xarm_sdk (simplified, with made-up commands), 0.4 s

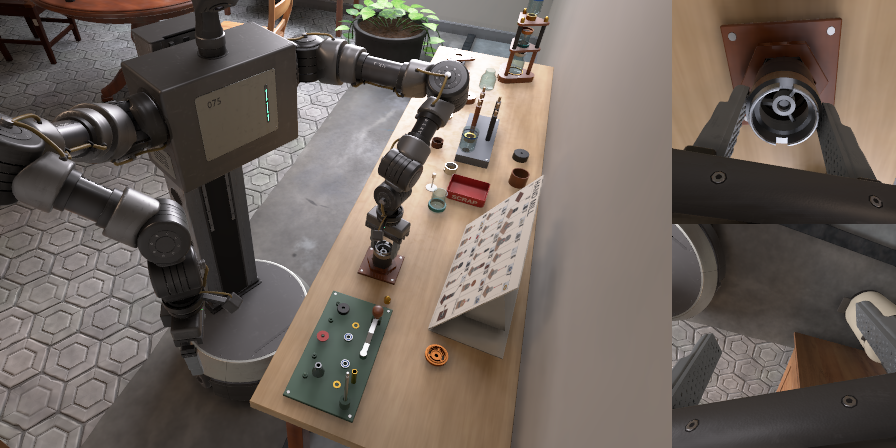R 459 -356 961, 0 0 -100, 83 -56 0, 110. L 448 211 795, -1 0 -100, -99 -16 0, 55. Base. Camera 973 -516 1764, -50 51 -70, 69 72 3
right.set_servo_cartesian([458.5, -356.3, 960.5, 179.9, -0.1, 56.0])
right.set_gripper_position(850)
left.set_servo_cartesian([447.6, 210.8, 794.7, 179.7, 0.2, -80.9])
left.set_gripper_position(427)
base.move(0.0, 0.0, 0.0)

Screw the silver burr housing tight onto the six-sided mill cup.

right.set_servo_cartesian([458.5, -356.6, 960.4, 179.9, -0.1, 56.0])
left.set_servo_cartesian([447.4, 210.9, 794.4, 179.9, -0.2, -139.3])
left.set_gripper_position(351)
